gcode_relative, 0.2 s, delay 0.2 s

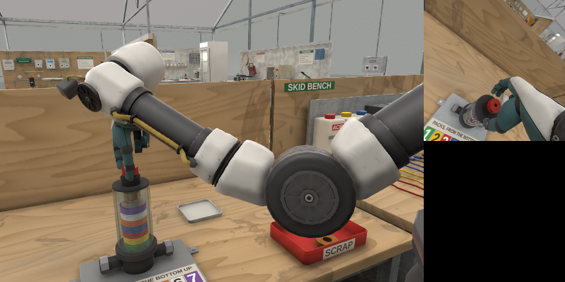R 620 -204 218, 1 1 -100, 75 -67 0, 58, tips 15 10 124, 24 83 126, 7 84 125, -10 40 66, -22 39 59. Base. Camera 227 232 413, 41 -88 -24, -91 -41 -1

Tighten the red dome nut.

G91 G1 X0.7 Y0.2 Z33.4 A0.0 B0.0 C0.0 S72.7
